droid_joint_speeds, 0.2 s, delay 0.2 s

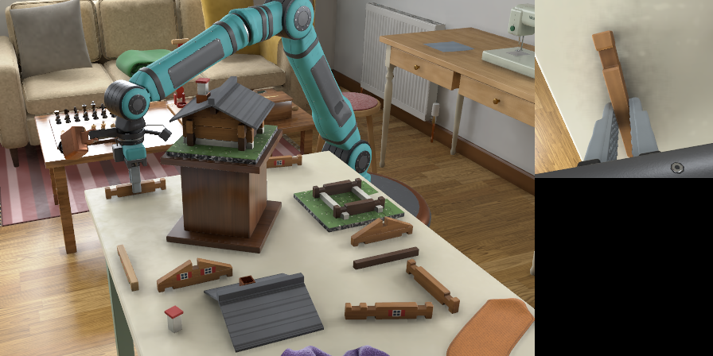R joints 26 25 82 0 72 21, 812 -365 22, 0 0 -100, 74 68 0, 13. Base. Camera 2043 437 713, -85 -31 -42, -35 94 0

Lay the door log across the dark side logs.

[-0.02, -0.32, 0.16, 0.00, 0.16, 0.35, 1.00, 0.000, 0.000, 0.00]
